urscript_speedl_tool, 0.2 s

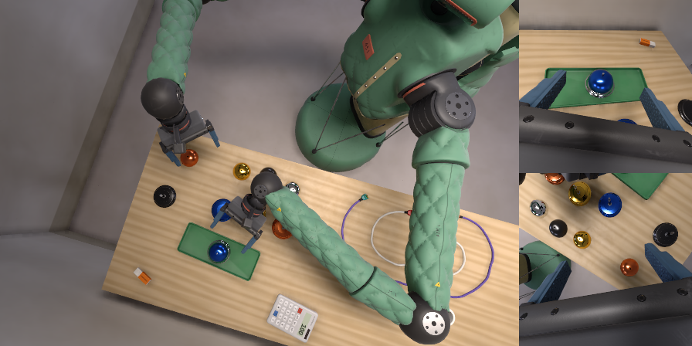R -165 800 179, 19 91 -36, -89 0 -46, 110. L -80 910 -60, -52 53 -67, -79 0 62, 110. Camera 1037, 1 99 15, 100 -1 0

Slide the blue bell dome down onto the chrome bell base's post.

halt
